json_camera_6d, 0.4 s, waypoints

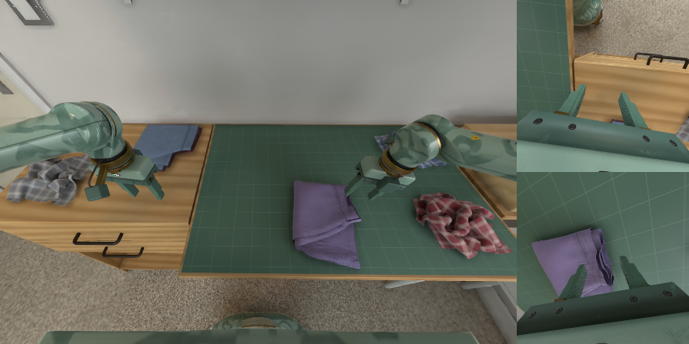R 285 59 536, -17 59 79, 98 19 6, 60. L -283 53 485, 1 62 78, -99 -11 10, 60. Base. Head 0 52. Camera 1325, 0 -62 -78
{"right": {"position": [0.285, 0.059, 0.536], "rotation": [0.117, -0.784, 0.610, 0.979, 0.195, 0.063], "gripper": 0.060}, "left": {"position": [-0.283, 0.053, 0.485], "rotation": [-0.142, 0.775, -0.615, -0.990, -0.106, 0.095], "gripper": 0.060}, "base": [0.000, 0.000, 0.000], "head": [0.002, 0.901]}

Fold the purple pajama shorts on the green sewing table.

{"right": {"position": [0.274, 0.070, 0.554], "rotation": [0.108, -0.780, 0.616, 0.991, 0.130, -0.008], "gripper": 0.060}, "left": {"position": [-0.283, 0.053, 0.486], "rotation": [-0.150, 0.775, -0.614, -0.989, -0.112, 0.100], "gripper": 0.060}, "base": [0.000, 0.000, 0.000], "head": [0.002, 0.902]}
